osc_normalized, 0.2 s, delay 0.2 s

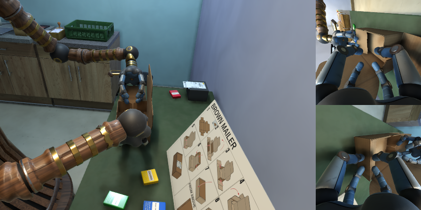R 655 -125 870, 3 70 -72, 72 48 50, 40, tips 0 -30 179, 29 0 179, -1 29 179, -31 0 179. L 661 82 905, -1 -88 -48, -68 36 -64, 54, tips 0 38 180, 35 0 179, 0 -36 179, -32 -2 178. Base. Camera 631 -798 1453, 15 82 -55, 99 -13 6

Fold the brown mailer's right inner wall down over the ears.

[-0.003, 0.015, -0.046, -0.188, 0.018, -0.004, 0.61, 0.000, 0.000, 0.000, 0.000, 0.000, 0.000, 0.000, 0.000, 0.000, 0.000, 0.000, 0.000, 0.000, 0.000, 0.000, 0.000, 0.000, 0.000, 0.42, 0.000, -0.007, -0.007, 0.000, 0.000, 0.000, 0.000, 0.000, 0.000, -0.011, 0.007, -0.003, 0.000, 0.000, 0.000]
